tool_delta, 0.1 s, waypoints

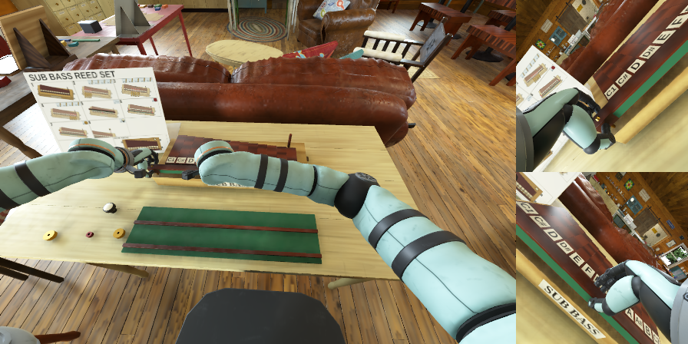R -95 438 349, -2 99 11, 4 -11 99, 15, tips 13 24 104, 21 52 106, 5 52 106. L -338 456 362, 1 100 6, -5 6 -100, 8, tips 14 -25 90, 15 -53 92, 5 -38 52. Base. Camera 1332, -1 79 61, 100 1 0

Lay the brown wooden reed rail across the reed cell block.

R500499504500500500486t501510497i498493497m500494497 L500502506500500500492t500496498i501509497m500500500 B500500500
